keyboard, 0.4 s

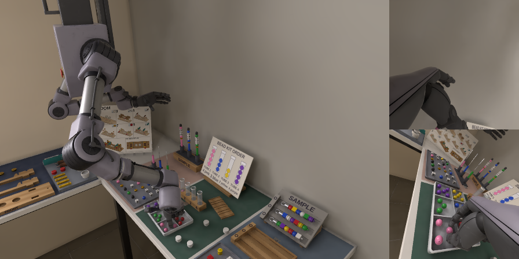R -119 778 846, 0 100 0, -4 0 100, 4, tips 15 32 124, 21 59 126, 5 43 74, -11 40 66, -27 38 59. L -196 456 1387, 75 22 -62, -65 37 -66, 96, tips 15 12 123, 26 -105 124, 5 -106 125, -16 -106 121, -40 -102 103. Base. Camera 1560, -1 41 91, 100 3 0

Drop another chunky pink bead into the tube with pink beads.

R> d5 r35 w21 x4 thumb 0 5 -1 index -1 -3 -1 middle 0 0 -4 ring 0 0 -4 little 0 0 -3
